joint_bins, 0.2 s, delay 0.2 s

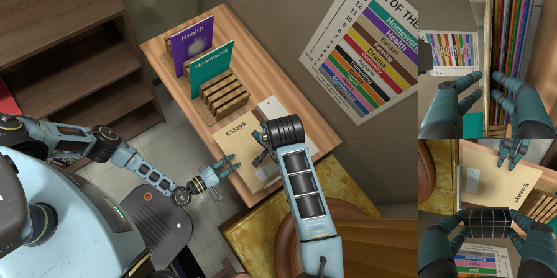R joints 108 51 -106 103 -92 75 143, 546 -207 1034, 27 0 -96, 1 100 0, 67, tips 19 -41 132, 19 42 132, -19 42 132, -19 -41 132. L joints 29 -5 -93 68 -62 -68 106, 469 -150 853, 96 -27 -6, -6 1 -100, 15, tips 19 15 130, 19 -16 131, -19 -16 131, -19 15 130. Torso joints 725. Base. Camera 246 -188 1724, 25 18 -95, 65 -76 3

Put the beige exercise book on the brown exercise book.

128 128 128 128 128 128 128 119 128 128 128 128 128 128 128 128 128 128 128 128 123 137 120 147 127 115 122 41 128 128 128 128 128 128 128 128 128 128 128 128 128 128 128 128
